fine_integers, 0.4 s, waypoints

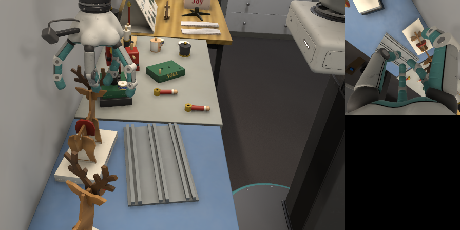R 633 332 276, 0 7 -100, -3 -100 -7, 23, tips 0 -18 147, 70 -23 146, 12 16 146, -12 16 147, -70 -23 147. Base. Camera 454 952 637, 3 -82 -57, -100 -8 6
63320,33171,27589,-30726,530,15,2274,0,-1808,14672,7045,-2336,14624,1172,1602,14636,-1197,1625,14656,-6994,-2253,14696,0,0,0

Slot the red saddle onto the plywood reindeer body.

59315,36046,28359,-30724,541,99,2234,0,-1793,14623,6993,-2320,14673,1171,1616,14633,-1197,1640,14653,-7012,-2295,14725,-2,-1,-1
